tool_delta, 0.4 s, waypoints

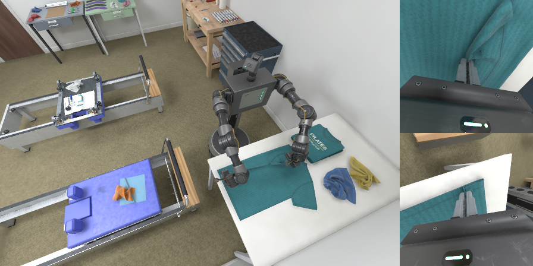R 151 1252 417, -17 89 43, -32 -46 83, 4. L 659 1251 518, -5 99 13, -36 -14 92, 3. Base. Camera 2081, -2 84 54, 100 2 0

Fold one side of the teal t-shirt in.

R501497499501499500510 L500497501500500500511 B500500500
